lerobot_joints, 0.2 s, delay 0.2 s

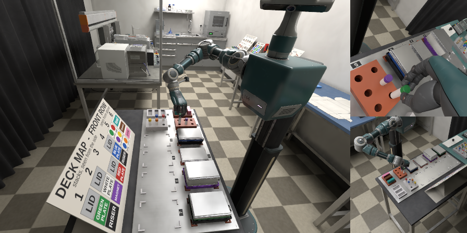R joints 32 91 -54 119 119 -65 -89, 306 -277 102, 0 0 -100, -24 97 0, 9, tips 15 36 124, 24 60 126, 6 59 125, -10 43 56, -22 42 51. Torso joints 784. Base. Camera 595 481 613, -27 -79 -55, -96 29 5
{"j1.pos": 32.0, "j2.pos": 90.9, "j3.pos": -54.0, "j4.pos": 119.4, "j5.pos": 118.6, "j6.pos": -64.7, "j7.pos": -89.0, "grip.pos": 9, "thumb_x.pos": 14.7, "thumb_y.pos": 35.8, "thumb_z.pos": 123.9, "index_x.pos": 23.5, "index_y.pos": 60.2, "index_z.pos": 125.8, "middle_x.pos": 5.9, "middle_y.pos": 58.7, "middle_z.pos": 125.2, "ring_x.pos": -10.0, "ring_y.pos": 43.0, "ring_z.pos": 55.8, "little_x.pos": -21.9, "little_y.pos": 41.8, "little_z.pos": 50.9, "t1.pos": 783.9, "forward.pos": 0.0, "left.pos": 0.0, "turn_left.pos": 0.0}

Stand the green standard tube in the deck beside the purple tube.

{"j1.pos": 31.8, "j2.pos": 89.7, "j3.pos": -54.1, "j4.pos": 117.7, "j5.pos": 119.6, "j6.pos": -65.9, "j7.pos": -89.7, "grip.pos": 0, "thumb_x.pos": 15.8, "thumb_y.pos": 48.7, "thumb_z.pos": 119.9, "index_x.pos": 22.0, "index_y.pos": 52.3, "index_z.pos": 123.5, "middle_x.pos": 5.8, "middle_y.pos": 52.9, "middle_z.pos": 122.9, "ring_x.pos": -10.2, "ring_y.pos": 43.5, "ring_z.pos": 55.7, "little_x.pos": -21.4, "little_y.pos": 41.3, "little_z.pos": 51.2, "t1.pos": 783.9, "forward.pos": 0.0, "left.pos": 0.0, "turn_left.pos": 0.0}
